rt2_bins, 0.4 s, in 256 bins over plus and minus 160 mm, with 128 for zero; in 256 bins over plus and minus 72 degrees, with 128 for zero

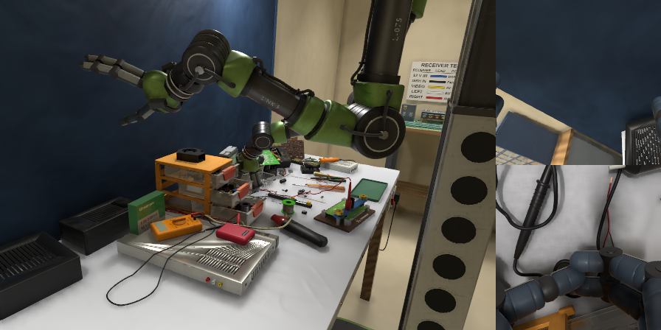R 508 -75 23, -7 1 -100, -98 19 7, 0, tips 0 -4 128, 12 2 131, -12 2 131. L 561 444 409, 93 35 -9, 12 -54 -83, 126, tips 0 75 145, 12 -74 147, -12 -74 147. Base. Camera -6 884 475, 45 -84 -30, -87 -48 3

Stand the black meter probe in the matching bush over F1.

0 119 124 156 128 128 127 255 128 128 128 128 128 128 128 128 128 128 128 128 128 128 128 0 128 128 128 128 128 128 128 128 128 128 128 128
